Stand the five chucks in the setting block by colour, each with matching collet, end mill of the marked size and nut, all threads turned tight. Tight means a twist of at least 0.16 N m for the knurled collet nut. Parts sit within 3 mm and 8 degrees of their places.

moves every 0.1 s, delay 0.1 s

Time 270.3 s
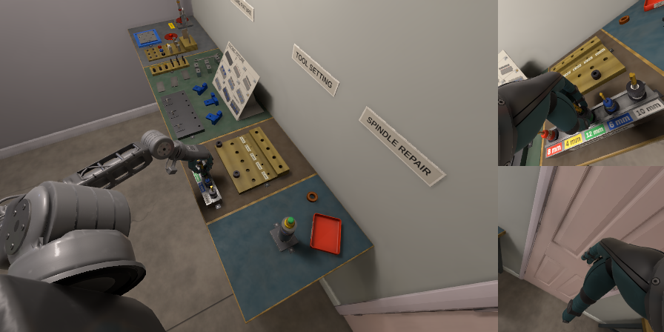C556 R588575165499600500589501546096t515488623i521606624m504606625r487607622e543592096 L456679367499600500408499462018t515471624i524437625m506439625r490457556e378611292 E563556

L502499499499553499500e515503536
L502499499500555499500
L501499499500558500500
L501500499500558500500
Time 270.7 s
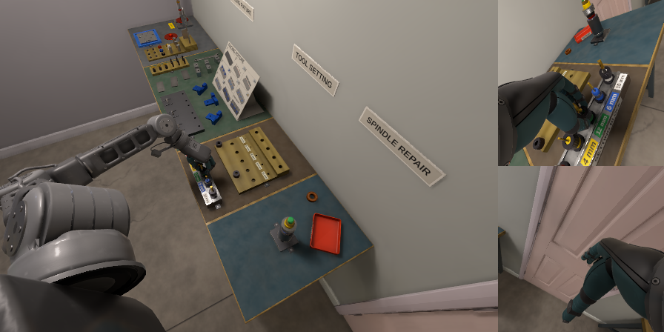C556 R589575165499600500589501546096t515488623i521606624m504606625r487607622e543592096 L456679367500600500407500536018t515471624i524437625m506439625r490457556e385611309 E563556

L500499500499553500500t501489497i499505498m500504498
L500499500499541500500t500498500i500501500m500501500
L500499500500524500500t500502500i500498500m500498500
L499500499500501500500t500504500i500497500m500497500
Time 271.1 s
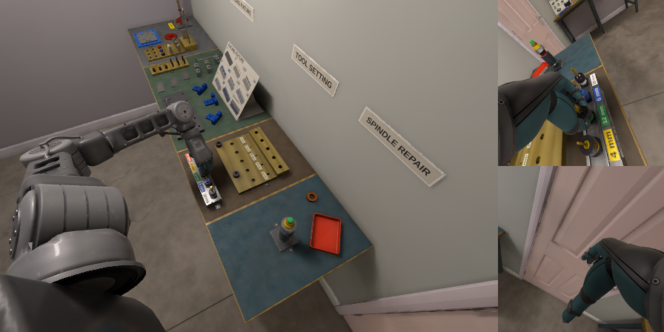C556 R589575165499600500589501546096t515488623i521606624m504606625r487607622e543592096 L456679367500600500442500581021t515472625i524435625m506438625r490457556e392606323 E563556

L498501499500479500500t500504500i500496500m500495500e488505483
L499501499500459500500
L500500500500448500500t500501500m500496500r500501502
L500500500500443500500r500501505
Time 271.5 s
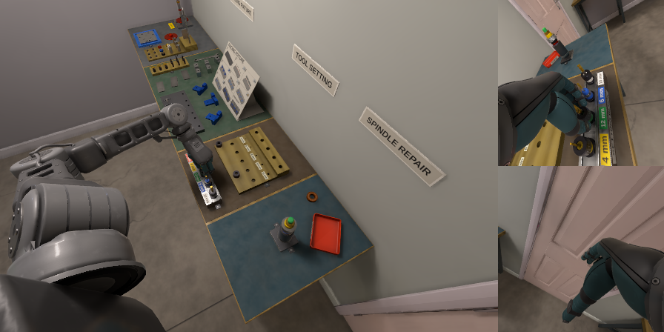C556 R589575165499600500589501546096t515488623i521606624m504606625r487607622e543592096 L456679367500600500411500546029t515476625i524432625m506433625r490457556e386610312 E563556

L500501500500442500500i499500500m500498500r500501505e486523441
L500500500500442500500r500501505
L501500499500442500500r500501505e498521445
L500499500501444500500r500501505
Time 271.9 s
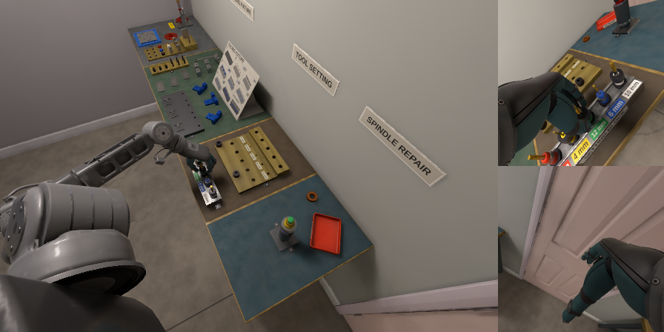C556 R589575165499600500589501546096t515488623i521606624m504606625r487607622e543592096 L456679367499600499405499468029t515476624i524431625m506431625r490459562e382618290 E563556

L501500500501445500500e519532450
L501501499501447500500
L502500500500448500500t500495500i500505500m500505500e541541460
L501501500500447500500
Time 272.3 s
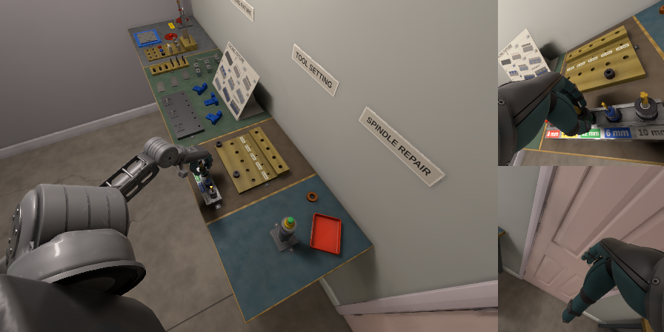C556 R589575165499600500589501546096t515488623i521606624m504606625r487607622e543592096 L456679367500600500451500413028t515475624i524432625m506432625r490459566e393632271 E563556

L501500500500446500500t500495500i500505500m500505500e552535478
L502500499500462500500t500500499i500505500m500505500e533520491
L500500500500483501500t500501500i500506500m500501500
Li500504500
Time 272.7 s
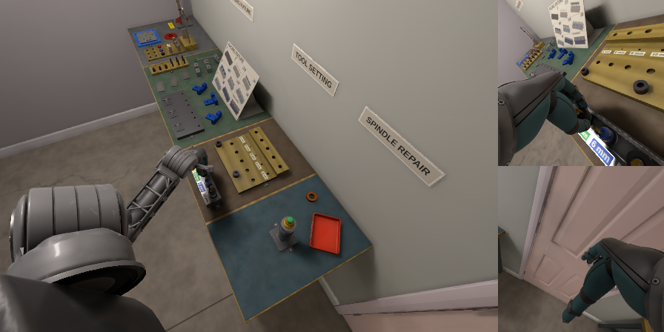C556 R589575165499600500589501546096t515488623i521606624m504606625r487607622e543592096 L456679367501600500500500400022t515473624i524437626m506436626r490459566e406641266 E563556

Lt501491499i499502499m500503499
Lt501485497i499504498m500506498r500500497
L500501500500510500500t501485496m500506497
L500501500500531500500i499507498m500507497
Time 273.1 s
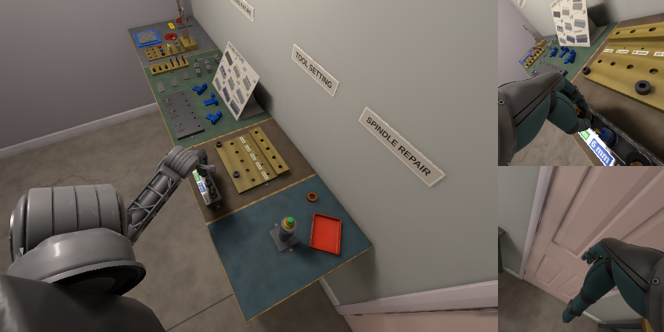C556 R589575165499600500589501546096t515488623i521606624m504606625r487607622e543592096 L456679367500600500497500400019t515471624i524438626m506437626r490459564e406640266 E563556

L499501500500549500500r500500497
L499500500500555500500t502486496i499508497m500508497
L500500500500553500500t501483495i499509497m500509497r500500497
L501500500499551500500t501482495r500499497
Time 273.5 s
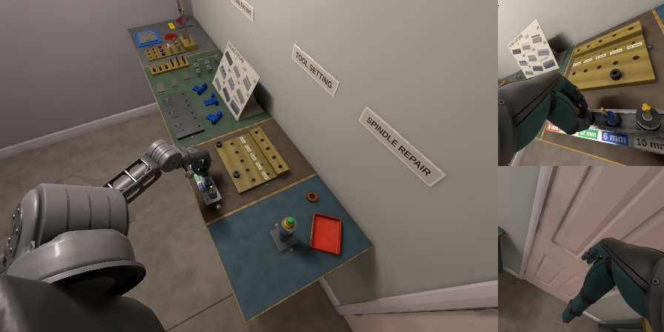C556 R589575165499600500589501546096t515488623i521606624m504606625r487607622e543592096 L456679367499600500441500419018t515471624i524438625m506437625r490459561e388627275 E563556

L501500500499549499500m499509497e478454551
L500500501499549499500r500499497e495474542
L500500500500550499500e512505529
L500500500500552500500e521517528
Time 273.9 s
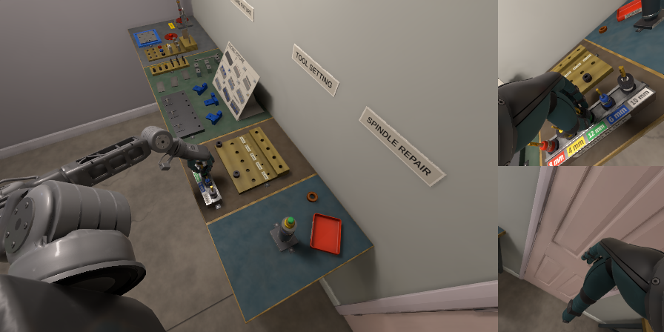C556 R589575165499600500589501546096t515488623i521606624m504606625r487607622e543592096 L456679367499600500403499475018t515471624i525439625m506438625r490458557e377609294 E563556

L501500500500555499500i498509497r500499499
L500500501499558500500
L500500501499558500500
L500500501500551500500t500491498i499505499m500504499
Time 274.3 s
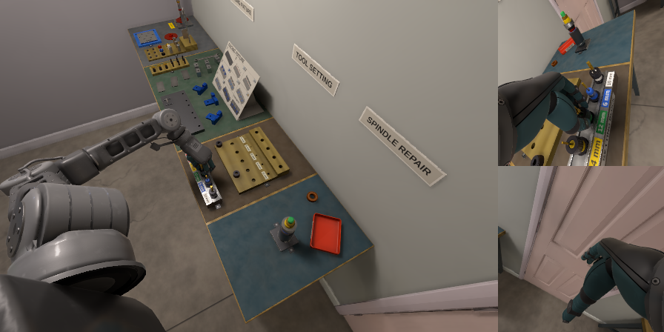C556 R589575165499600500589501546096t515488623i521606624m504606625r487607622e543592096 L456679367500600500418500557018t516471624i525439625m506438625r490457556e388610314 E563556

L500500500500539500500t499500500i500501500m500501500r500501500
L500500500t500502500i500498500m500498500
L501500501499497501500t500504500i500496500m500496500
L500501500500475501500t500505499i500493499m500493499r500501503
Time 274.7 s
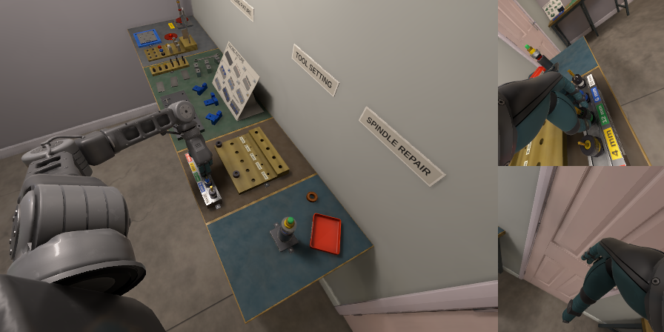C556 R589575165499600500589501546096t515488623i521606624m504606625r487607622e543592096 L456679367500600500439500579023t516474625i525436626m506436626r490458556e392608322 E563556

L500501500500457501500t499504500i499493500r500501505e480511464
L499501499500446500500t499501500i499496500m500497500r500501507
L500500500500442500500t500499500i499499500r500501506
L500500499500442500500t500498500r500500504e487521442
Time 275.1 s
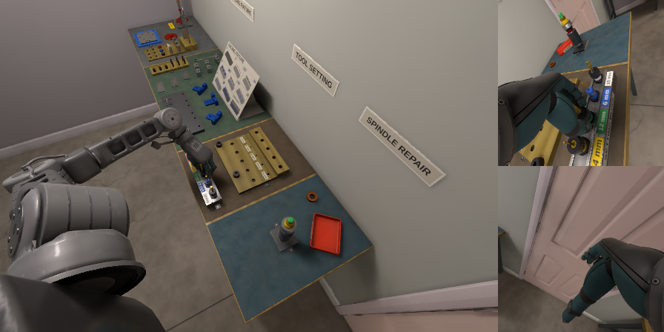C556 R589575165499600500589501546096t515488623i521606624m504606625r487607622e543592096 L456679367500600500406500533032t515477625i524430625m506430625r490459562e386611310 E563556

L500500499500443500500i500501500r500500503e495524441
L501500500501443499500
L501500500501444500500e509525449
L501500500500445500500
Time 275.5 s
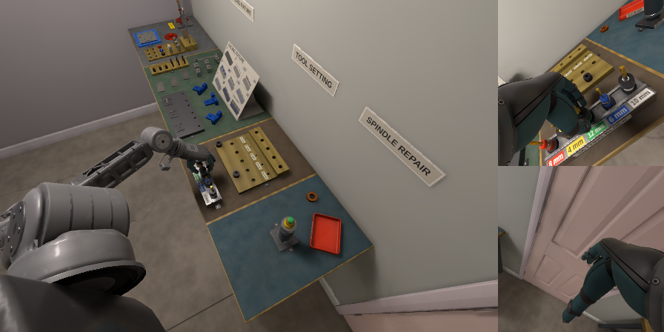C556 R588575165499600500589501546096t515488623i521606624m504606625r487607622e543592096 L456679367499600500415499448030t515475624i524431625m506431626r490460566e384622283 E563556

L501500499500447500500
L501500500500448500500t500495500i500505500m501505500
L500501500500446500500e557541466
L501501499500449500500t500495500i500505500m500506500e549531481
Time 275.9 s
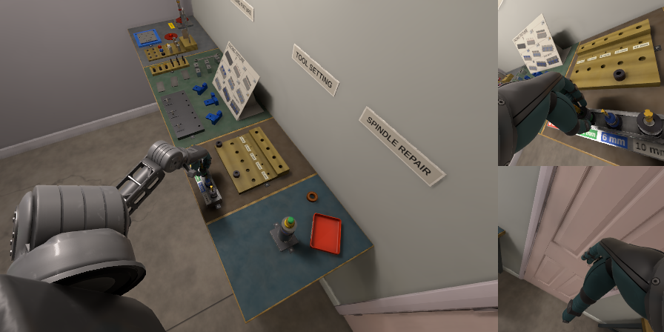C556 R589575165499600500589501546096t515488623i521606624m504606625r487607622e543592096 L456679367501600499472500404024t515473625i524435625m507434626r490460566e401637267 E563556

L501500499500467501500t500500499i500505500m500506500e527515494
L500500500500487501500t500498499i500501499m500502499
L500501500500498501500t501491498i499503499m500505498r500500499
Lt501483496i499505498m499506496r500500497
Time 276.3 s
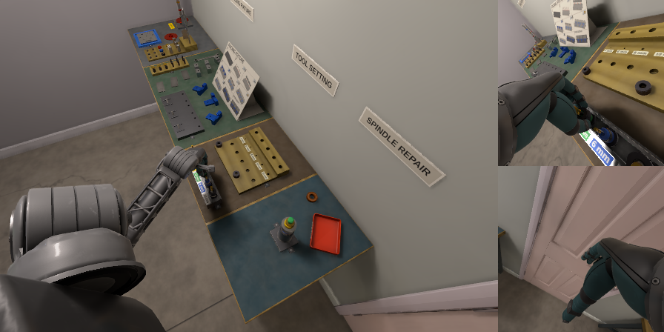C556 R589575165499600500589501546096t515488623i521606624m504606625r487607622e543592096 L456679367500600500501500400021t515472624i524437625m507436626r490460566e408641265 E563556

Lt502482495i499507498m499508496
L500500500t501483495i499507498r500500497
Li499508498m500509497r500500497
L500500500500505500500
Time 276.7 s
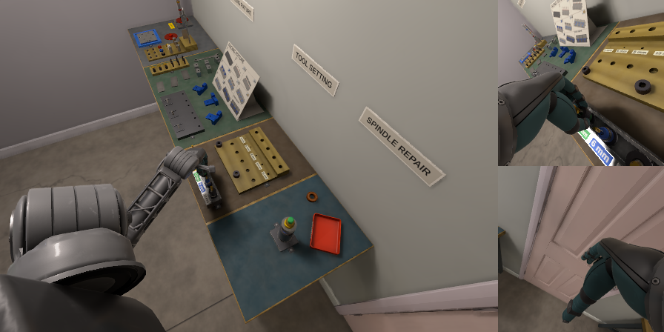C556 R589575165499600500589501546096t515488623i521606624m504606625r487607622e543592096 L456679367500600500501500400019t515470624i524437625m506436625r490460562e408641265 E563556

L500500501500524500500r500500497
L499500501500544500500
L499500501500554500500r500499497
L500500500500554500500
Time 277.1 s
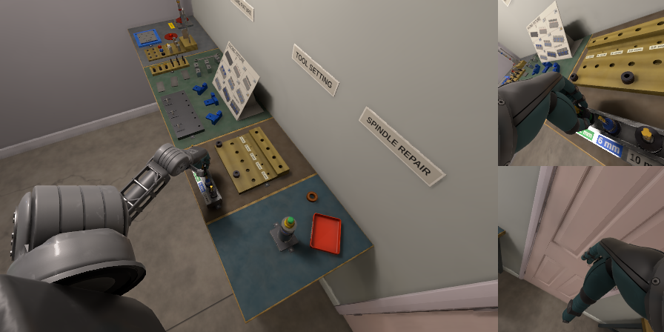C556 R589575165499600500589501546096t515488623i521606624m504606625r487607622e543592096 L456679367500600500462500407018t515470624i524437625m506437625r490460559e397635269 E563556

L500500500500552500500
L500500500499551500500i498507498r500499498e472451553
L500500501499551499500
L500500501499551499500e506491538
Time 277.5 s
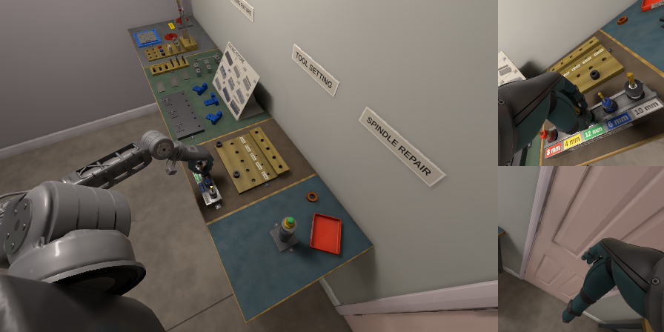C556 R589575165499600500589501546096t515488623i521606624m504606625r487607622e543592096 L456679367499600500407499463019t515470624i524437625m506437625r490458556e378610293 E563556

L500500501500552499500e520515529
L501500500500554499500e525516533
L500500501500557500500
L500499501500558500500
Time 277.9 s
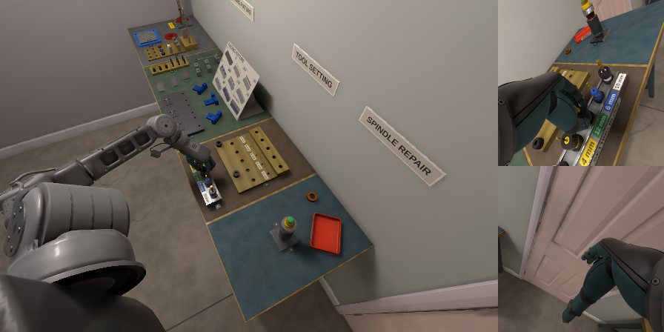C556 R589575165499600500589501546096t515488623i521606624m504606625r487607622e543592096 L456679367500600500403500526019t515470624i524437625m506437625r490458556e383614302 E563556

L500499501499554500500t501490497i499505498m500505498r500499500
L500499501499542500500t500498500i500501500m500501500r500499500
L500499501500524501500t500502500i500498500m500498500r500501500
L500500500500501501500t499503500i500496500m500496500r500501500
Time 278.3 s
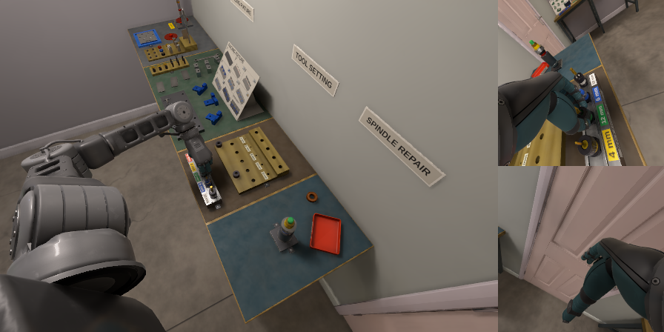C556 R589575165499600500589501546096t515488623i521606624m504606625r487607622e543592096 L455679367500600500441500581021t516472625i524436626m506435626r490457556e392608322 E563556

L501500499500480500500t499504500i500496500m500496500
L500501499500460500500m500497500e482512467
L500501499500448500500t500501500i500498500m500498500r500501504
L499500500500443500500r500501505
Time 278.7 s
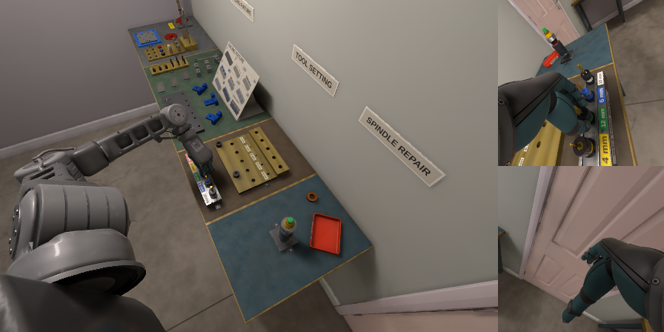C556 R589575165499600500589501546096t515488623i521606624m504606625r487607622e543592096 L456679367500600500416500555028t515475624i524432625m506432626r490458556e389611315 E563556

L500500500500442500500r500501507
L500500500500442500500r500501506
L501500500500442500500e499522444
L501500499501444499500r500500503e513532443
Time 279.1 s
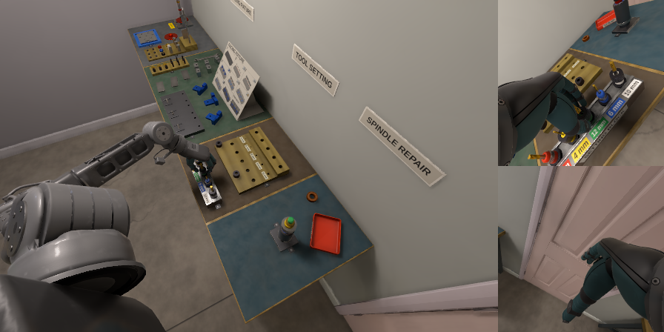C556 R588575165499600500589501546096t515488623i521606624m504606625r487607622e543592096 L455679367499600499405499468029t515475624i524431625m506431626r490460565e382618289 E563556

L501501499501445499500
L500500500500448500500
L501500500500450500500t500496500i500503500m500504500
L502500500500448500500t500495500i500505500m500506500
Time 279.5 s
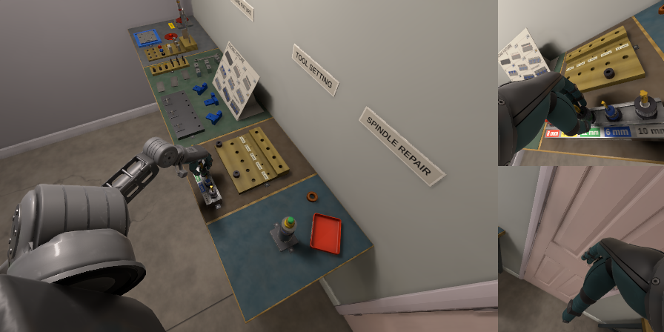C556 R589575165499600500589501546096t515488623i521606624m504606625r487607622e543592096 L456679367500600500450500413028t515474624i524432625m506432626r490460566e394633270 E563556

L501501499500446501500t500495500i500505500e555534477
L502501499500461501500t500501500i500505500m500506500e534519492
L500500500500482501500i500505500m500501500
Lt501493498i500502499m500503498
